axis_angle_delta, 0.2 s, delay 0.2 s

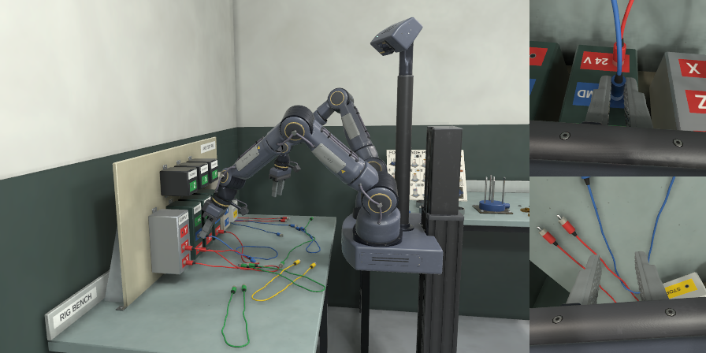R 480 -365 163, 19 -9 -98, 42 91 0, 34. L 646 179 129, 49 0 -87, 1 100 0, 13. Base. Camera 143 1599 574, 19 -97 -16, -98 -19 -2

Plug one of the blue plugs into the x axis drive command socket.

right position: 0.2 0.0 -0.1; rotation: -0.07 1.00 0.03 0.1
left position: 0.6 0.0 0.0; rotation: -0.08 -1.00 0.04 1.2; gripper: 0.0
base: 0.0 0.0 0.0
